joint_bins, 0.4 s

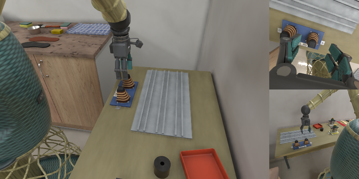R joints 141 9 54 117 -47 -54 93, 539 113 170, 1 0 -100, -29 -96 0, 75. Torso joints 528. Base. Camera 535 -573 591, 5 79 -61, 99 -10 -4

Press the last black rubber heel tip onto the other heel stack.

127 135 129 115 132 113 114 170 128 128 128 128
